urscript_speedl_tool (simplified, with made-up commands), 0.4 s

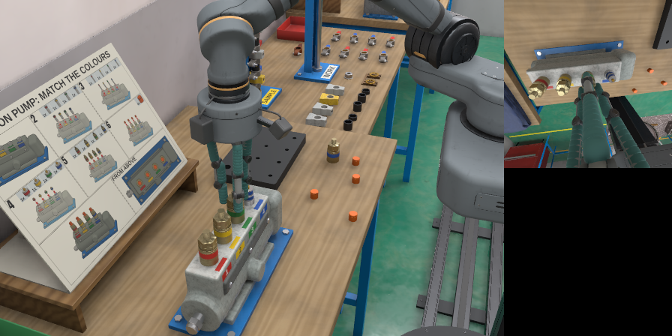R -47 573 764, 0 100 0, -27 0 96, 26. Base. Camera 1512, -2 56 83, 100 3 0

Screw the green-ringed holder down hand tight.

speedl(in_tool([0.001, 0.000, 0.001, 0.01, 0.00, 1.99]), a=5)
rq_move(219)
set_base([0.000, 0.000, 0.000])
